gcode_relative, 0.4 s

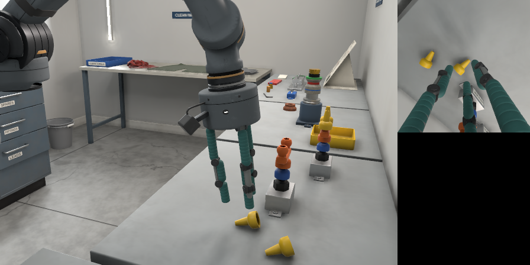R 275 -506 68, 3 -16 -99, -17 97 -17, 46. Camera -302 -646 369, 89 35 -30, 37 -93 1

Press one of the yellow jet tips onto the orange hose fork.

G91 G1 X-0.4 Y-0.6 Z-4.3 A0.0 B0.0 C-0.2 S45.8
